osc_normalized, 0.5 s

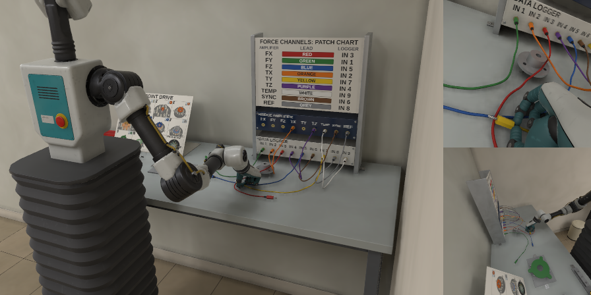R 410 -405 -4, 10 24 -97, 93 -38 0, 0, tips 18 35 106, 21 50 107, 6 43 67, -10 40 59, -21 40 54. Base. Camera -928 -956 736, 84 40 -36, 42 -91 -5

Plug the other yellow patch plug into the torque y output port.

[0.054, -0.060, 0.458, 0.001, -0.001, -0.058, 0.99, 0.000, 0.000, 0.000, 0.000, 0.000, 0.000, 0.000, 0.007, -0.026, 0.000, 0.005, -0.011, -0.003, 0.008, -0.014, 0.000, 0.000, 0.000]
